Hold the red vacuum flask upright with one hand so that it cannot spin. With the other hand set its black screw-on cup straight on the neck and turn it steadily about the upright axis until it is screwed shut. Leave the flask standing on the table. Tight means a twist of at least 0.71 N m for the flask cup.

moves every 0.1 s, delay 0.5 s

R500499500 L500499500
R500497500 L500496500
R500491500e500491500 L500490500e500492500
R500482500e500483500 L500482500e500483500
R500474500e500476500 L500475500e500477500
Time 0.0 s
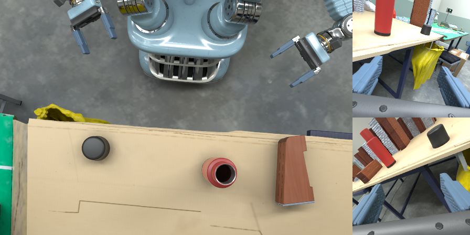C584 R445771333539508408415540467094e442784462 L580771315417507445445495583094e595763419

R500472500e501476499 L500473500e500477500
R500474500e501476499 L499473500e500478500
R500476500e501478500 L499475500e500478500
R500477500e500478500 L500477500e500478500
R499478500e499479500 L500478500e500478500
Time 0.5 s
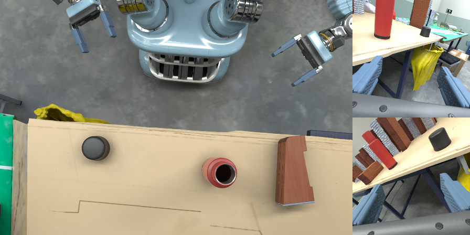C584 R446765333539508408415540467094e442778462 L580765315417507445445495583094e595758419

R499478500e499479500 L500478500e500478500
R500482500e498480501 L500482500e500478500
R500489500e498486502 L500490500e500484500
hold
hold
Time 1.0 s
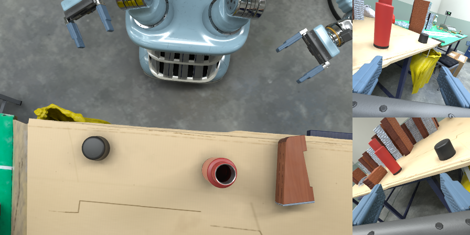C584 R445753333539508408415540467094e443767462 L580753315417507445445495583094e595746419

L500498500
hold
hold
R501502490500504502500 L493501491500498500500
R501506478501508504500 L485504479500496499500
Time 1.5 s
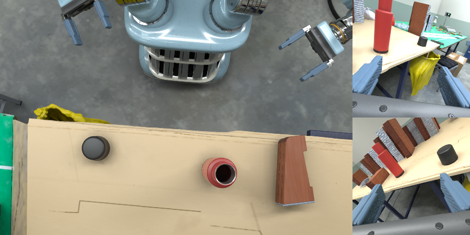C584 R445748333539508408415540467094e442761462 L580749315417507445445495583094e595740419

R502510464502512507500 L476508466500494498500
R502511457502514508500 L472509459500492498500
R502513453502516509500 L469510455500491498500
R501513454502516509500 L469510455501491498500
R501513453502517509500 L469511454501491498500
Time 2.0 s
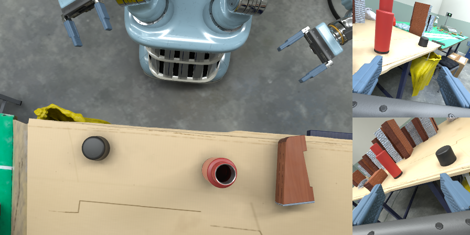C584 R446749329534509407412538471094e443759460 L577749311418507443443495582094e595740418

R502513453502517509500 L469511455500491499500
R502512454502517509500 L469511455500491499500
R502511454502517509500e523472444 L469510455500491498500
R502511454502516509500e515477440 L469510456500491498500
R502511456501516509500 L470510457500491498500
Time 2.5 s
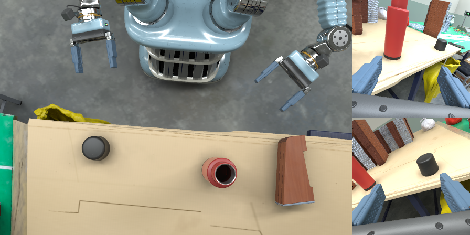C584 R447756306507516402403524497094e445744444 L563755289427511433432497573094e596737407

R501510462501514508500 L473508462500492498500
R501508469501512507500 L478506468500493498500
R501504477501509505500 L483503478499495499500
R501502485500506503500 L489502485499496500500
R500500493500503501500 L494500493
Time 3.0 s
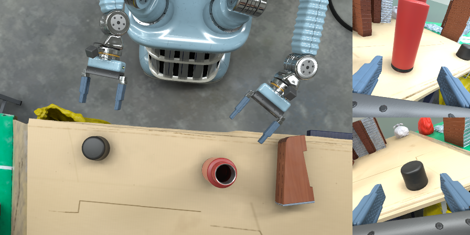C584 R448763282476518405404508526094e452732415 L547761266438513423422498562094e595735388

L498498498500499500500
hold
hold
hold
hold
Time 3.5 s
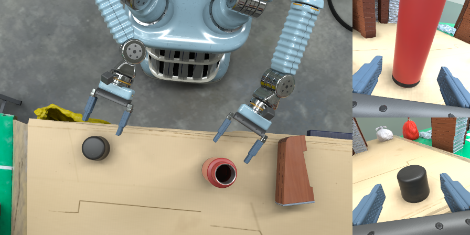C584 R449766271461518410408500540094e438733393 L539764254445514418417500556094e592735378

hold
R500497502 L500497501
hold
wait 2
R497504494 L496503495
R494509487 L491507488
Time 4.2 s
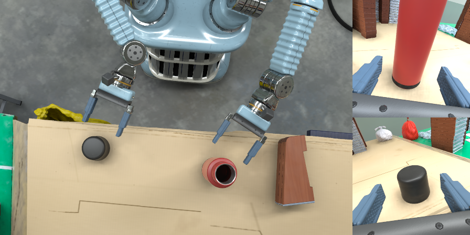C584 R449766271461518410408500540094e438733394 L540764254445514418417500555094e592735378

R489514478 L485512480
R488513474 L482513476
R487512471 L481511473
R486508470e477520466 L481507472
R487505474 L483504476
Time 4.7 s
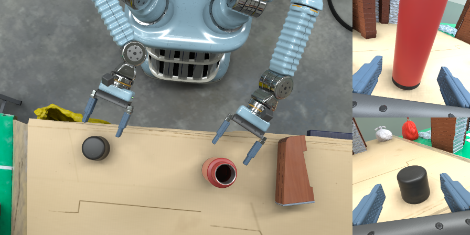C584 R448768269461518410408500540094e435735390 L538765252445514418417500556094e591735375

R489504479 L486502481
R494501487 L492501488
R496500492 L495500492
R498499496
L499499499
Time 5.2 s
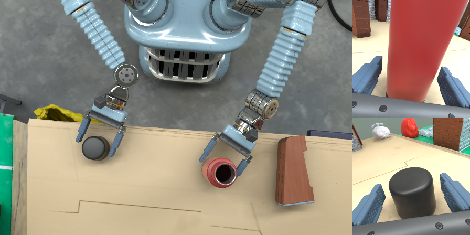C584 R441774254461518410408500540094e424743374 L529771238445514418417500556094e586738359

L500498501
hold
hold
R500499501500500501460 L500499501500500500460
R500499501500500501460 L500499501500500500460
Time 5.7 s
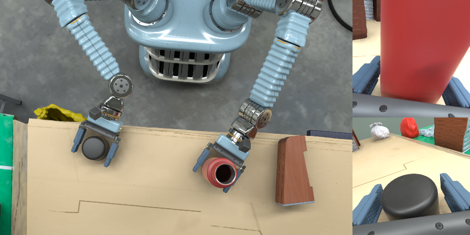C584 R439775250461518410408500540094e422746370 L526772234445514418417500556094e584740355

R500498501500500500460 L500499501500500500460
R500498501500500500490 L500498501500500500460
R500498501500500500490 L500498501500500500490
R500498501500500500490 L500498501500500500490
L500498501500500500490
hold
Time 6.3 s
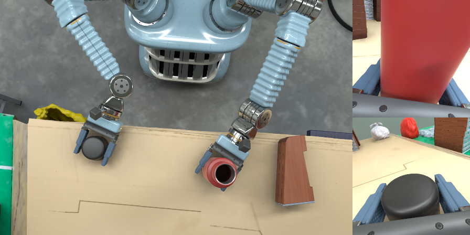C584 R439775250461518410408500540077e422746370 L526772234445514418417500555078e584740355

hold
hold
hold
R501488501499498500500 L500497501
R503476500499495500500 L500496502
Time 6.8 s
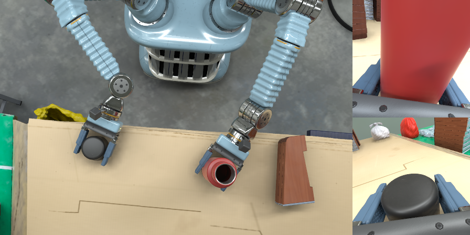C584 R439775250461518410408500540077e423745370 L526772234445514418417500555078e584740355

R508462500500491500500 L499494503
R515454500500488500500 L499491504
R526452500500486500500 L498488507
R535456499500485500500 L498488509
R540459499500485500500 L497490512
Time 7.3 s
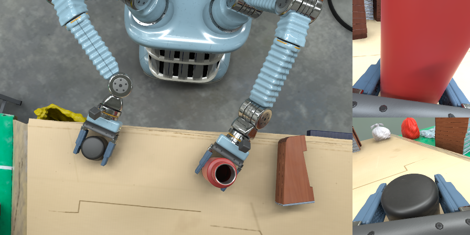C584 R439771249463517409407500537077e423744372 L526772234445514418417500555078e584740355

R542460499500484500500 L496493513
R542460499499484500500e499503491 L496496514
R542461499499484500500e497506486 L496498513
R541461500500485500500e496508481 L496498513
R542461500500484500500 L495498513
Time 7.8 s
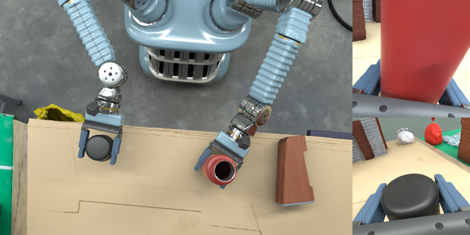C584 R453750249486518403401500515077e428739379 L525768237445514418417500555078e585738358

R542461500499484500500 L495499513
R541461500499484500500 L497502511
R541461501499485500500 L497504509
R541462501500485500500 L498504506
R535467501499487500500 L498503504
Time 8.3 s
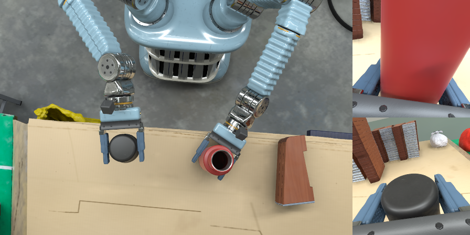C584 R474730248513518402401500487077e428742372 L523768243445514418417500555078e585737363

R528473501499489500500 L499501502
R520480501499493500500 L499500502
R515485502500495500500 L500499502
R509489502500496500500 L500499503
R505493501 L500499502
